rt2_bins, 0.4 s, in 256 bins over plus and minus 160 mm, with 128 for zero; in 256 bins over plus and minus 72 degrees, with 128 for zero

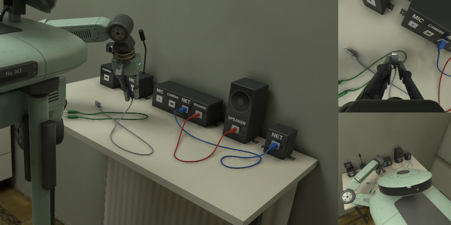R 603 -43 87, 32 -3 -95, 27 -95 12, 16. Base. Camera -524 -810 592, 81 44 -38, 52 -85 11

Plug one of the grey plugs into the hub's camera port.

0 167 78 114 136 147 92 236 128 128 128
